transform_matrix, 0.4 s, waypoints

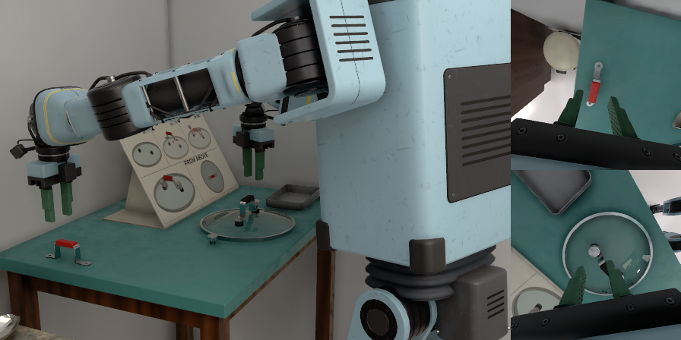R 529 -68 127, 1 -1 -100, -100 -2 -1, 34. L 586 425 108, 1 -1 -100, 42 -91 1, 41. Base. Camera -700 906 528, 76 -60 -24, -62 -78 0
right matrix: 0.016 -1.000 0.007 0.529 -1.000 -0.016 -0.009 -0.068 0.009 -0.007 -1.000 0.127; gripper: 0.034
left matrix: 0.908 0.418 0.010 0.586 0.418 -0.908 -0.007 0.425 0.006 0.010 -1.000 0.108; gripper: 0.041
base: 0.000 0.000 0.000

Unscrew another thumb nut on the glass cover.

right matrix: -0.182 -0.983 0.002 0.533 -0.983 0.182 -0.008 -0.074 0.007 -0.004 -1.000 0.052
